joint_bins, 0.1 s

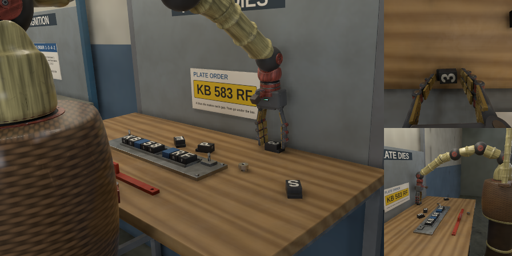R joints -23 68 23 34 0 50 0, 789 317 35, 7 2 -100, -39 92 -1, 70. Torso joints 414. Base. Camera 102 -738 440, 34 90 -27, 93 -37 -6

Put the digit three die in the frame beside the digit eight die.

128 128 128 128 128 128 128 75 128 128 128 128
